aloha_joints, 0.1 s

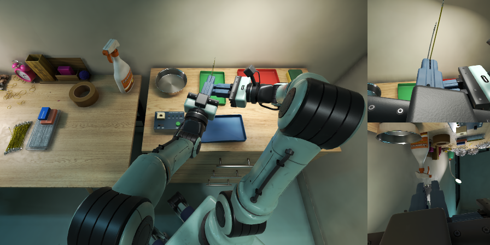R joints 36 -5 -33 123 75 77 33, 233 -421 179, 87 36 -34, -42 90 -11, 10. L joints -68 46 -8 106 -7 -54 -8, 233 -397 246, 42 -90 12, -91 -42 1, 0. Torso joints 211. Camera 4 -46 715, 34 -34 -88, -71 -71 0
[-1.188, 0.798, -0.145, 1.849, -0.117, -0.951, -0.138, 0.00, 0.624, -0.089, -0.569, 2.148, 1.304, 1.336, 0.579, 0.11, 0.211]

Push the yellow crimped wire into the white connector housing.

[-1.187, 0.805, -0.144, 1.842, -0.115, -0.951, -0.137, 0.00, 0.624, -0.089, -0.569, 2.148, 1.304, 1.336, 0.579, 0.06, 0.211]
